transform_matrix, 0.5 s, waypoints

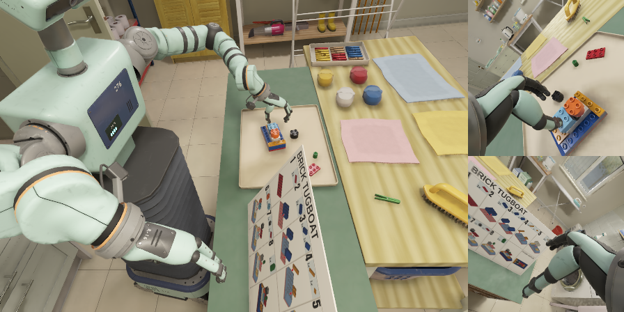R 428 -362 353, 0 0 -100, 100 0 0, 81, tips 13 -10 103, 18 89 104, 3 90 105. L 491 266 98, 1 -2 -100, -96 -28 0, 46, tips 12 -9 104, 19 -68 105, 5 -68 105. Base. Camera 570 -483 748, -23 64 -74, 97 22 -11
right matrix: 0.000 1.000 -0.005 0.428 1.000 0.000 0.001 -0.362 0.001 -0.005 -1.000 0.353; gripper: 0.081; thumb: 0.013 -0.010 0.103; index: 0.018 0.089 0.104; middle: 0.003 0.090 0.105
left matrix: 0.282 -0.959 0.006 0.491 -0.959 -0.282 -0.017 0.266 0.018 -0.001 -1.000 0.098; gripper: 0.046; thumb: 0.012 -0.009 0.104; index: 0.019 -0.068 0.105; middle: 0.005 -0.068 0.105
base: 0.000 0.000 0.000

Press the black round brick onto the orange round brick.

right matrix: 0.000 1.000 -0.007 0.429 1.000 0.000 0.001 -0.361 0.001 -0.007 -1.000 0.352
left matrix: -0.061 -0.998 0.002 0.550 -0.998 0.061 -0.005 0.285 0.005 -0.003 -1.000 0.069; gripper: 0.048; index: 0.020 -0.069 0.105; middle: 0.005 -0.070 0.105
